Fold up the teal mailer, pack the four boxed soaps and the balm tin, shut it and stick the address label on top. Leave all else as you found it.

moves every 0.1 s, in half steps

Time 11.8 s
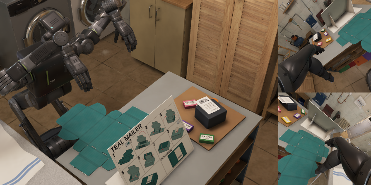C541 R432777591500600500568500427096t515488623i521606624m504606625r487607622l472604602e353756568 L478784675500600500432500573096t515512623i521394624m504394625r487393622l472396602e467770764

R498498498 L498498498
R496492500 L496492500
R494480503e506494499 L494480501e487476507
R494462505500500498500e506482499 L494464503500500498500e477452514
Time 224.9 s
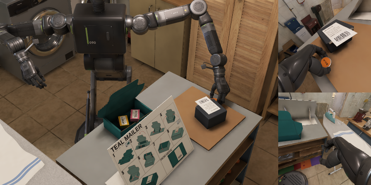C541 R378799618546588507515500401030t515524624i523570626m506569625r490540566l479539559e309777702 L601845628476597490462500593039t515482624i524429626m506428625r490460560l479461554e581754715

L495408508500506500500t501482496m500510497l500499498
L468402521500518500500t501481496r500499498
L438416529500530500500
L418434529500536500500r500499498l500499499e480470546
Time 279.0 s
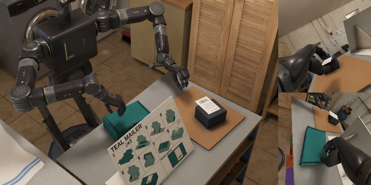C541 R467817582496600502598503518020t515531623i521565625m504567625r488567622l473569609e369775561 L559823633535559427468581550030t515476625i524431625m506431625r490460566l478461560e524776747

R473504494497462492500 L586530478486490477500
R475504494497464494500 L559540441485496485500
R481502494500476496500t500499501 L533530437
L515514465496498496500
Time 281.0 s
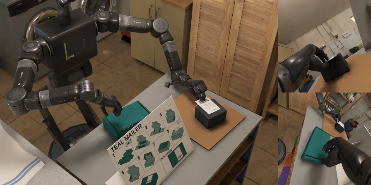C541 R463818581500600501592499540025t515527625i521567625m504567625r488567622l473569609e365778561 L579831615544547424476588540003t515462625i524444626m506445626r490460566l478461560e529786720

Lm500501499
Lt501492497i499503498m500504497r500500499l500500499
Lt502485494i498505497m500507496r500500497l501500497
Lt502483492i498508496m500509495
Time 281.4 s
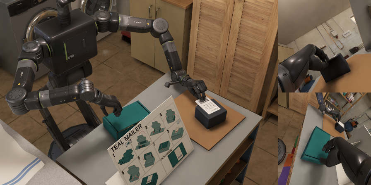C541 R463818580500600501592499540025t515527625i521567625m504567625r488567622l473569609e365778561 L579831615545546424477589540000t515459624i524445625m506445626r490460565l479461559e529786720

Lt502486494r500500497l501499497
Lr500500497
Lt501487495m498509496r500500497l500500498
Lr500500497l500500498
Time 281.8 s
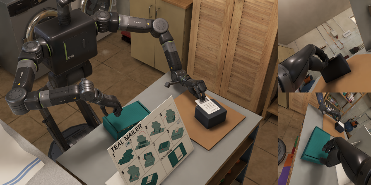C541 R463818581500600501592499540025t515527625i521567625m504567625r488567622l473569609e365778561 L579831615545546423477589540000t515458623i524446625m507446625r490460561l479460555e529786720

L496496502r500500497l500500498
L495486506l500499498
L493468513r500499498l500499498
L488450521
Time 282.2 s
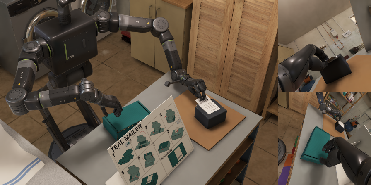C541 R463818580500600501592499540025t515527625i521567625m504567625r488567622l473569609e365778561 L579829615544547424476588541000t515458623i524447625m505447625r490459558l479459553e529784722

L479430536
L472418545i498507497r499499499l500499499e496456569
L467414557
L462420566
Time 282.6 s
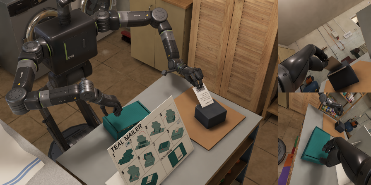C541 R463818581500600501592499540025t515527625i521567625m504567625r488567622l473569609e365778561 L574814624545547424476588540000t515458623i524447625m505447625r490458557l478458551e528777736

L465438559r500499499
L475460538
L487482517
hold
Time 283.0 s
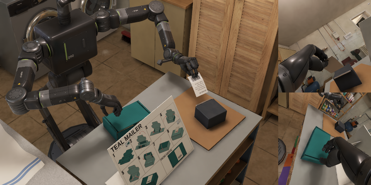C541 R463818581500600501592499540025t515527625i521567625m504567625r488567622l473569609e365778561 L569805632545547424476588541000t515458623i524447625m505447625r490457556l478458551e524774748

hold
hold
hold
hold
Le498506504
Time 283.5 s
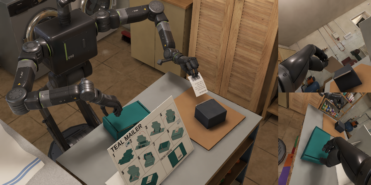C541 R463818581500600501592499540025t515527625i521567625m504567625r488567622l473569609e365778561 L569805632544547424476588541000t515458623i524447625m505447625r490457556l478458551e524774748

Le497520506
Le495528508
Le493526513
Le495528506
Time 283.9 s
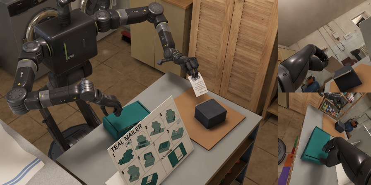C541 R463818580500600501592499540025t515527625i521567625m504567625r488567622l473569609e365778561 L570805632544547424476588541000t515458623i524447625m505447625r490457556l478458551e523778749

Le495526506
L496496500e493526509
Le493526509
Le493524509
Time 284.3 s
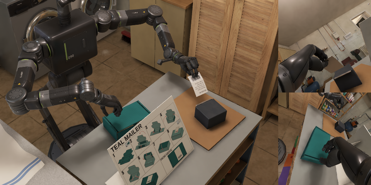C541 R463818580500600501592499540025t515527625i521567625m504567625r488567622l473569609e365778561 L569805632544547424476588541000t515458623i524447625m505447625r490457556l478458551e522783751

Le493528507
Le492528505
Le492530503
Le490530505
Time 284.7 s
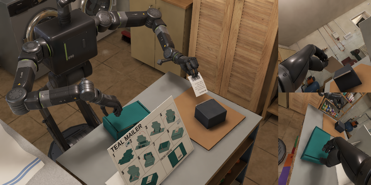C541 R463818581500600501592499540025t515527625i521567625m504567625r488567622l473569609e365779561 L569805632544547424476588541000t515458623i524447625m505447625r490457556l478458551e521789752

Le490534501
Le488536503
Le488538501
Le486540499
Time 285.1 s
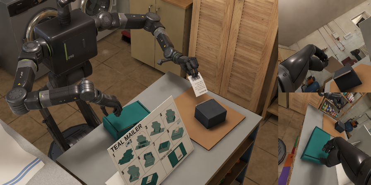C541 R463818581500600501592499540025t515527625i521567625m504567625r488567622l473569609e365779561 L569805632544547424476588541000t515458623i524447625m505447625r490457556l478458551e518796752

Le484542499
Le484542497
Lt501488496i498508497e484542495
L477494492502512500500e479550492
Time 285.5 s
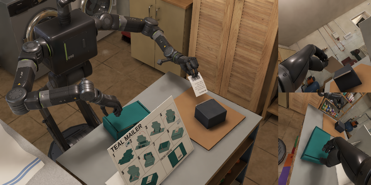C541 R463818581500600501592499540025t515527625i521567625m504567625r488567622l473569609e365779561 L569805632544547424476588541000t515458623i523447625m505447625r490457556l478458551e515804752

L444492481502534502500
L417492471505550506500
L409494470507556507500
L407488468506558505500
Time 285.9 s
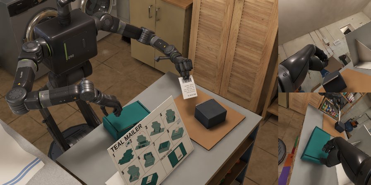C541 R463818581500600501592499540025t515527625i521567625m504567625r488567622l473569609e365778561 L555805627520550416486586549000t514458624i523447625m505447625r490457556l478458551e510817747

L405490466505560506500e499530446
L404492462505560506500e507520441
L406494458505556506500e511512437
L406500456504552504500
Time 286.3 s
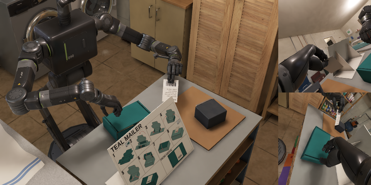C541 R463818580500600501592499540025t515527625i521567625m504567625r488567622l473569609e365778561 L536804620485553417504585553000t514458624i523447625m505447625r490457556l478458551e511822736

L404504452502550504500
L403508450502550504500
L403508448502548504500
L403508448502548504500
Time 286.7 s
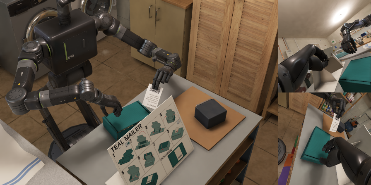C541 R463818580500600501592499540025t515527625i521567625m504567625r488567622l473569609e365778561 L516805610456554428519584551000t514458624i523447625m505447625r490457556l478458551e512823721

L403508448502548504500
L405508450502546504500e489500401
L403508448502546502500e483496397
L416510455502538502500e482496413
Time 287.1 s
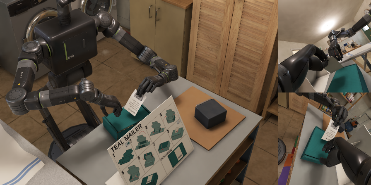C541 R463818580500600501592499540025t515527625i521567625m504567625r488567622l473569609e365778561 L496808600434553447533584543000t514458624i523447625m505447625r490457556l478458551e510823702

L445510471e486498449
L475510488
L492504499500500500500
hold
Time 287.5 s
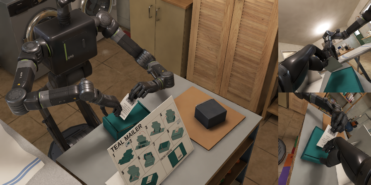C541 R463818580500600501592499540025t515527625i521567625m504567625r488567622l473569609e365778561 L489809596429553453536584541000t514458624i523447625m505447625r490457556l478458551e508823696

hold
hold
L491516493496506496500
L483536487492512495500
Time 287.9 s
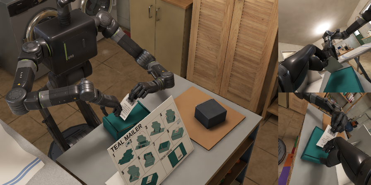C541 R463818580500600501592499540025t515527625i521567625m504567625r488567622l473569609e365778561 L489810595429553454537584540000t514458624i523447625m505447625r490457556l478458551e508823695

L481542486494512497500
R500498504500498500500 L487536493t500488495
R513502513498492500500 L500528502
R526508522498484500500 L511528511
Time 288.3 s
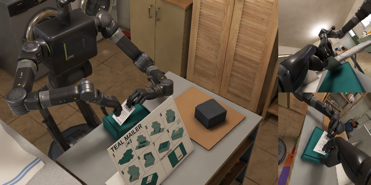C541 R464818581500600500591499542025t515527625i521567625m504567625r488567622l473569609e366778561 L486818593428553456540584535000t514458623i523447625m505447625r490457556l478458551e505824691

R539514531500476500500 L521532516
R543518532500474500500 L526540518
R537524529500482500500e549510506 L523540516
R528530522 L517536515
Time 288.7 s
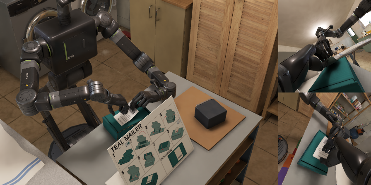C541 R471822587500600500584500555025t515527625i521567625m504567625r488567622l473569609e376781562 L491826596428553456540585535000t514458623i523447625m505447625r490457556l478458551e505825692

R515526513 L509522509
R507516507 L500510504
hold
hold
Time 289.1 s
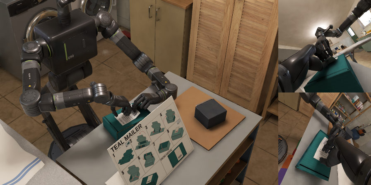C541 R474826588500600500583500555025t515527625i521567625m504567625r488567622l473569609e379783563 L492829597428553456540585535000t514458623i523448625m505447625r490457556l478458551e505826692

L500498502
hold
hold
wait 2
R500498502
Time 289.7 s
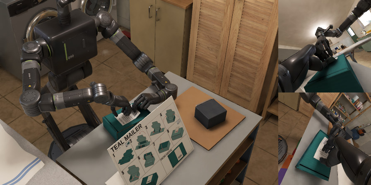C541 R474826588500600500583500555025t515527625i521567625m504567625r488567622l473569609e378783563 L492829597428553456540584535000t514458623i523448625m505447625r490457556l478458551e505826692

hold
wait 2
R502518500
R504534500
R502538502
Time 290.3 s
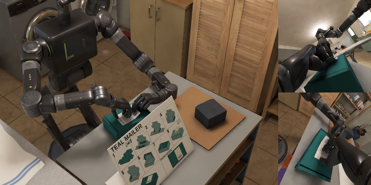C541 R475831588500600500583500555025t515527625i521567625m504567625r488567622l473569609e379784563 L492829597428553456540584535000t514458623i523448625m505447625r490457556l478458551e505825692

R500524502
hold
hold
hold
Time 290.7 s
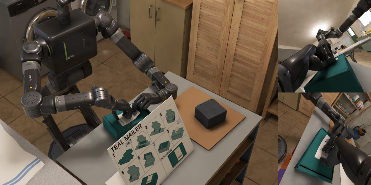C541 R475832588501600501584499555024t515527625i521566625m504567625r488567622l473569609e379786564 L492829597428553456540584535000t514458623i523448625m505447625r490457556l478458551e505825692

L500494502t500491497i499506498m500505498
L500492502t500497499i500502499m500502499
L500490502t500501500i500499500m500499500
L500492502t500501500
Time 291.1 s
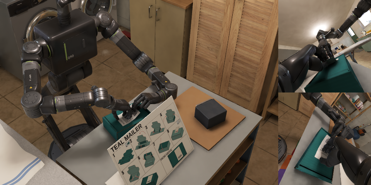C541 R475832588501600501584499555024t515527625i521566625m504567625r488567622l473569609e379786564 L492828597428553456540584535000t514460624i523447625m505446625r490457556l478458551e505825692

Ri501502501 Lt500502500i500498500m500498500
L500496502t500502500i500497500m500497500
Lt500505500i500494500m500493500r500501501l500501501
Ri500502501 Lt501509500i500491501m500491500r500501504l500500503
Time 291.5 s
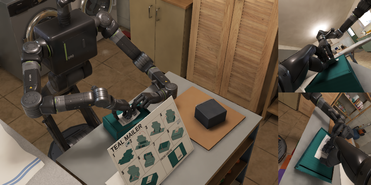C541 R475832588501600501584499555024t515527625i521566625m504567625r488567622l473569609e379786564 L492828597428553456540584535009t514465624i523443625m505441625r490458557l478459552e505825693

R496506502 Lt501510499l500501504
L502496504t502508499i500495500m501496500r500501507
L507496507m501499500r500501505l501503504
Ri500502500 L517496513r500501504l501502503
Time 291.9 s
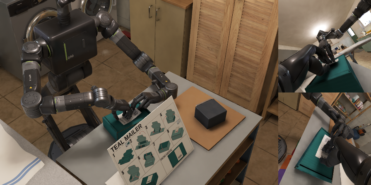C541 R475832588501600501584499555025t515527625i521567626m504567625r488567622l473569609e379786564 L493828598428553456540585535024t516475624i523436625m506436625r490460564l478461557e505825693

L530496519r500500502l501501503
L543492528t499499500
L560480543t499498501r500500501
Ri500499500 L577464552t499497501l500500501
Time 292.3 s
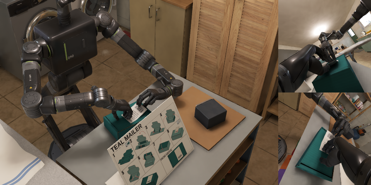C541 R475832588501600501584499555026t515527625i521569626m504567625r488567622l473569609e379786564 L502826604428553456540585535023t516474624i523436625m506436625r490460566l479461559e508823695

Ri500498500 L585450557
Rt500499500 L575450550t499498500
Ri500498500 L543468530t499498500
L515486513
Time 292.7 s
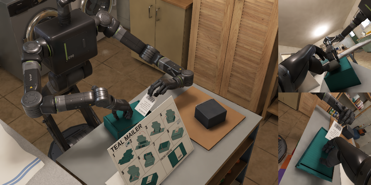C541 R475832588501600500584499555026t515526625i521568626m504567625r488567622l473569609e379786564 L514818612428553456540585535020t515471624i523436625m506436625r490460566l479461560e514817699

Ri500498499
Lt500499500
hold
hold
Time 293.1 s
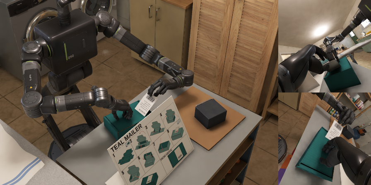C541 R475832588500600500584500555024t515527624i521566625m504567625r488567622l473569609e379786564 L514818612428553456540584535019t515470624i523436625m506436625r490460566l479461560e514817699

R496488500t501500500i500501501 Lt501498500m500501500
R490472497 Lt500495500i500503500m500505500
R473450484 Lt500495500
R453442472e457470490 Lt500495500i500503500m500505500
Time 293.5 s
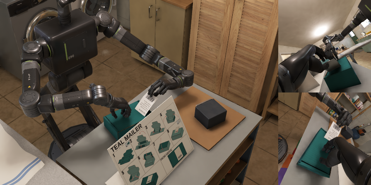C541 R472826586500600500584500555025t516527624i521567626m504567625r488567622l473569609e377784563 L514818612428553456540585535011t515465625i523438625m506440625r490460566l479461560e514817699

R447450468t499500500 Lt500495500i500504500m500505500
R452466474 Lt500495500m500505500
R471482486 L498496500t500495500i500504500m500505500
Lt500495500i500504500m500505500
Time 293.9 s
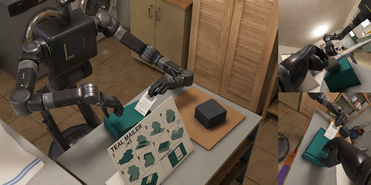C541 R464820581501600500584499555025t515527624i521567626m504567625r488567622l473569609e369780562 L514818612428553456540584535000t515460625i523443625m506446625r490460566l479461560e514817699

Lt500499500i500504500m500504500
L498494500i500504500m500500499
L488472495t501492497i500501499m500503498r500500499l500500499
L475452488t501485494i499503498m499505497r500500497l500500498
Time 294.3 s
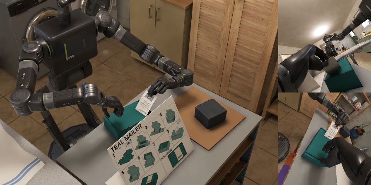C541 R464820581500600500583500555025t515527624i521567626m504567625r488567622l473569609e369780562 L513815611428553456540584535000t515459625i524445625m507447625r490460566l479461559e514817699

L451452472t502481492i499505497m499509496l501500497e491506491
L428466456t502483493i498507497r500500497l501499497
L415484447r500500497
L417496449r500500497l501499498
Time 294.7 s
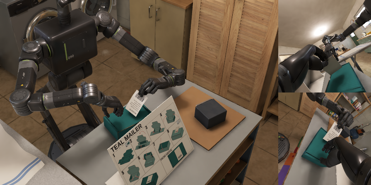C541 R464820581500600500583500555025t515527624i521567626m504567625r488567622l473569609e369780562 L500810602428553456540584536000t515457624i523445625m506448625r490460562l479460556e512818696

L434498462r500500497l500500498
L454498474r500500497l500500498
L475498486t501485494l500500498
L485500493r500499498l500499498
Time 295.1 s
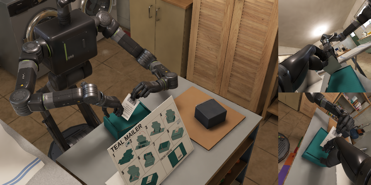C541 R464820581500600500583500555025t515527624i521567626m504567625r488567622l473569609e369780562 L491810597428553456540584535000t515457624i523445625m506448625r490460558l479460553e509821693

L494500499
hold
L498498502r499499499l500499499
L498498502
hold
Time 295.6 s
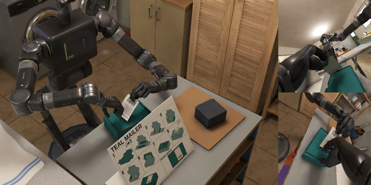C541 R464820581500600500583500555025t515527624i521567626m504567625r488567622l473569609e369780562 L491810597428553456540584535000t515457624i523445625m506448625r490458556l478458551e509821693

Lr500499499
hold
L500498504
hold
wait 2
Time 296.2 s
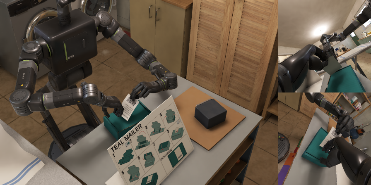C541 R464820581500600500583500555025t515527624i521567626m504567625r488567622l473569609e369780562 L491810597428553456540584535000t515457624i523445625m506448625r490458556l478458551e509821693

L492514497490520495500
L485528491481538490500
L483532487483534491500
R502498502 L487528493
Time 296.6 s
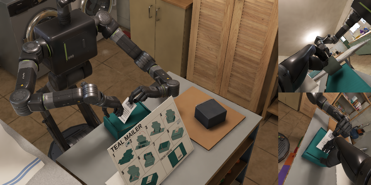C541 R464821581500600500584500555025t515527624i521567626m504567625r488567622l473569609e369780562 L489815595423553465549585519000t515457624i523445625m506448625r490458556l478458551e507817683

R513500513 L498530504
R530502523 L509530511
R543506532 L519538516
R547510532 L523542516
